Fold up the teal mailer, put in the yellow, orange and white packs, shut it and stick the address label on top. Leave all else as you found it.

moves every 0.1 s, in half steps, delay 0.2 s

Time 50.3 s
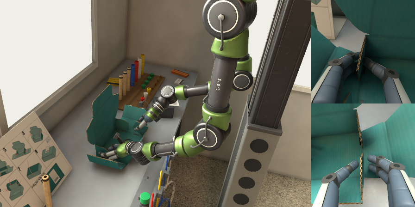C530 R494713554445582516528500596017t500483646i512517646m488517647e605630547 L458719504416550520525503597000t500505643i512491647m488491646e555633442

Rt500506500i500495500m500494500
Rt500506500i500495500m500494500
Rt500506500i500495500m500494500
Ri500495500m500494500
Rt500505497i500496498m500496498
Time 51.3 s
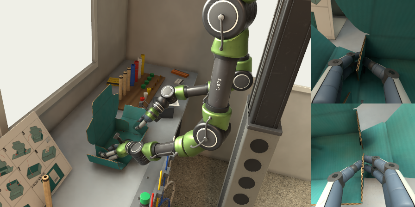C530 R494713554445582516528500596000t500493645i512509646m488507646e605630547 L458719504416550520525503597000t500505643i512492647m488491646e555633443

Rt500524486 L502504499504502492500
L499502498500504487500
R494502499499500496500 L499502498499504486500m500521489
R490506500496500485500 L500502500496504483500
R484510500493500475500 L500502500498502484500
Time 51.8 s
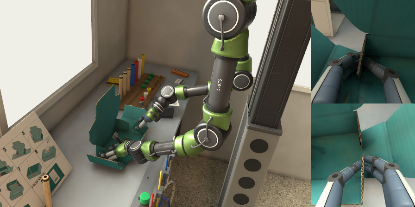C530 R494713554445582516528500596000t500494645i512509646m488507646e605630547 L458719504421557522527501596000t500505643i512492647m488491646e556633442

R480512501490500465500 L500504497497502487500
R480514501488500459500 L500504497498502491500
R478516502488500459500t500523486i500483492m500479489
R481514502489500463500
R486512501492500471500 L503506498i500518491m500522489
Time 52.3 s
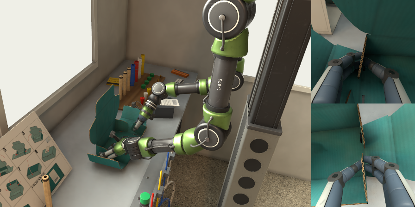C530 R491716554464593511528500596000t500494644i512508645m488508647e596632549 L458719504426563522528500596000t500505643i512492646m488491647e556633442

R493506501494500479500m500477488
hold
hold
hold
hold
